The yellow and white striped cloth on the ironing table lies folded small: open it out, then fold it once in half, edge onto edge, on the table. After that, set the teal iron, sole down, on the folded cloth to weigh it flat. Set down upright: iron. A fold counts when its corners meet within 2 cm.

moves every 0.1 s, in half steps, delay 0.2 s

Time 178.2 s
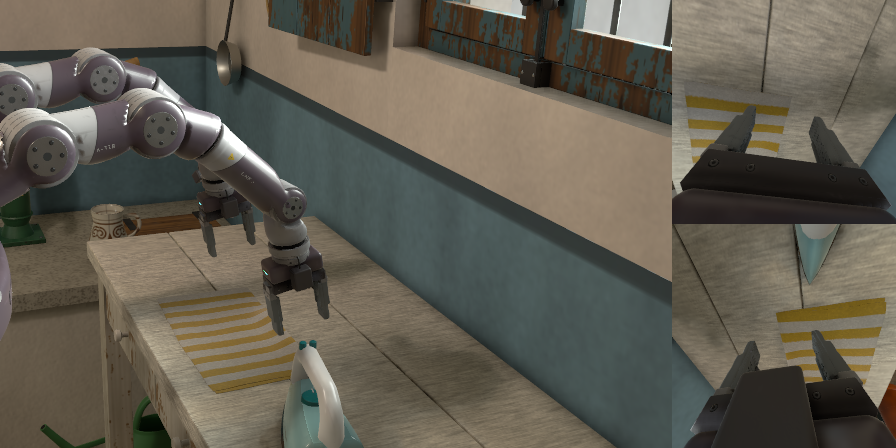C520 R487667604514599508411516458090e433572569 L447668689512599508589485543090e393572654

R421436461493500515500 L419436459491500514500
R448458474 L447460473
R482486490 L480486489497500505500
R497500497497500503500
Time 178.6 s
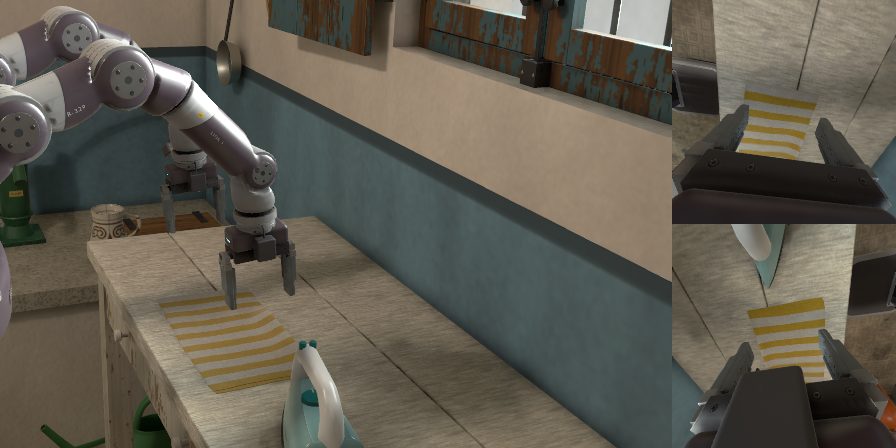C520 R474656598507600505410509457094e424558565 L434658682506600504590493543094e384558650

R500500500
hold
hold
hold
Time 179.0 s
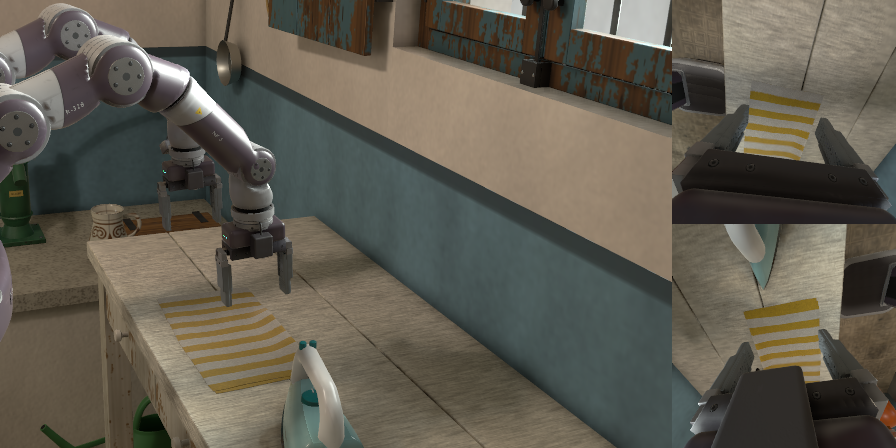C520 R474656598506600503410507457094e424558565 L434658682504600503590495543094e385558650

R497498497
R497498497 L498498498
hold
hold
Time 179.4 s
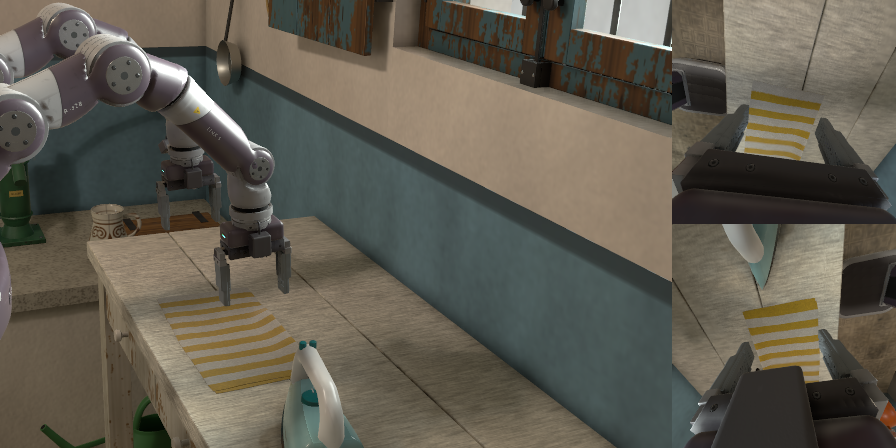C520 R474656598506600503410507457094e424558565 L434657682504600503590495543094e384558650

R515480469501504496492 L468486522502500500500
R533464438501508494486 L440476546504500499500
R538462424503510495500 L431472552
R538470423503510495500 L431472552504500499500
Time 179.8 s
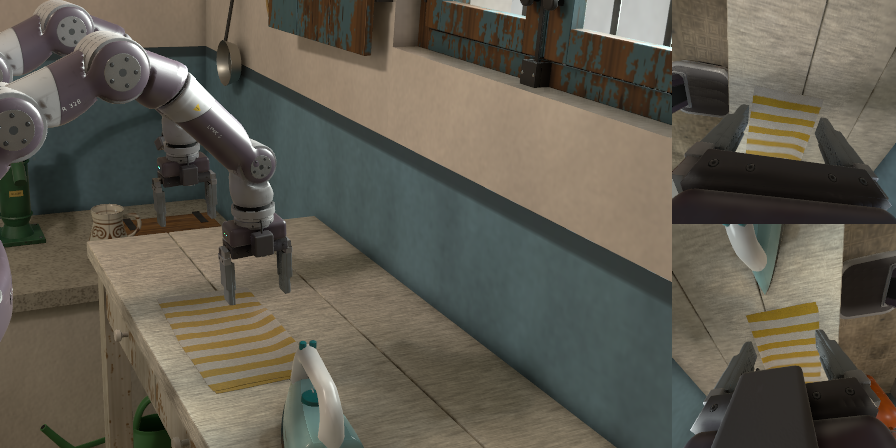C520 R477652591508600504409509460080e424555560 L428655687505600504590494543094e380555651

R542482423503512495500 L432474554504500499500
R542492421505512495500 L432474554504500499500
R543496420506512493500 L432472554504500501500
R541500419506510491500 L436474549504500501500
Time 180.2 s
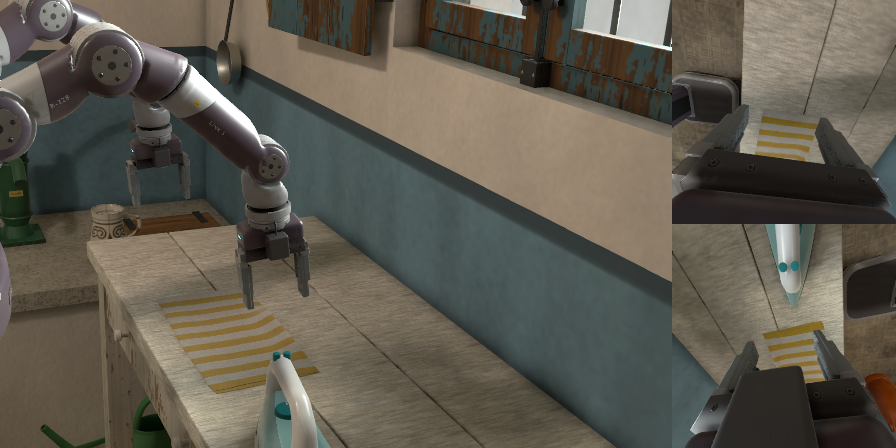C520 R488648572513599507406514469080e426552550 L411649701507600507590491543094e371550655

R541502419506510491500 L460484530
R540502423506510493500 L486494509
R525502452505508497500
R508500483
